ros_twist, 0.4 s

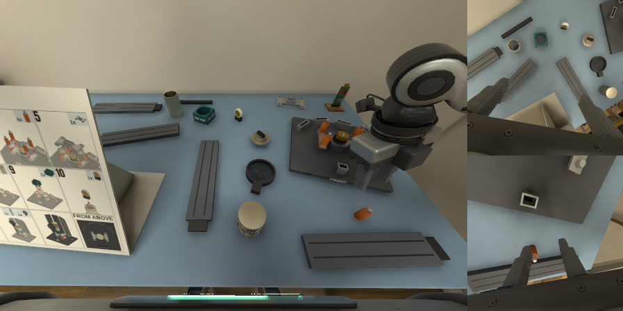R 291 -295 78, -16 -26 -95, 26 -94 21, 42. L 464 197 361, 18 -18 -97, -71 -70 0, 110. Base. Head 0 50. Camera 117 0 364, 64 0 -77, 0 -100 0

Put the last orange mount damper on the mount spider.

right_twist: {linear: {x: -0.088, y: 0.030, z: -0.015}, angular: {x: 0.29, y: 0.50, z: 0.50}}
right_gripper: {position: 0.042}
left_twist: {linear: {x: 0.000, y: 0.000, z: 0.000}, angular: {x: 0.00, y: 0.00, z: 0.00}}
left_gripper: {position: 0.110}
cmd_vel: {linear: {x: 0.000, y: 0.000}, angular: {z: 0.000}}
head: {pan: 0.00, tilt: 0.00}
